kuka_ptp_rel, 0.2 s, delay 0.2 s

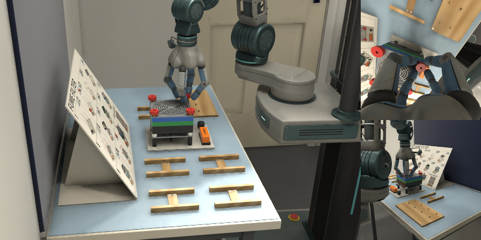R joints 45 -82 2 120 0 58 -122, 421 71 129, 0 0 -100, -94 35 0, 31, tips 0 -25 157, 25 0 157, 0 25 157, -25 0 157. Torso joints 543. Base. Camera 564 1417 696, -8 -90 -44, -100 9 1

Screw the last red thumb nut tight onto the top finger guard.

PTP_REL {A1 0.29, A2 -0.02, A3 -0.26, A4 0.29, A5 -0.34, A6 -0.45, A7 -15.35}
GRIP(22.2)
SET_thumb({thumb_x 0.0, thumb_y 4.6, thumb_z 0.0})
SET_index({index_x -3.7, index_y 0.0, index_z 0.1})
SET_middle({middle_x 0.0, middle_y -4.1, middle_z 0.0})
SET_ring({ring_x 5.1, ring_y 0.0, ring_z 0.1})
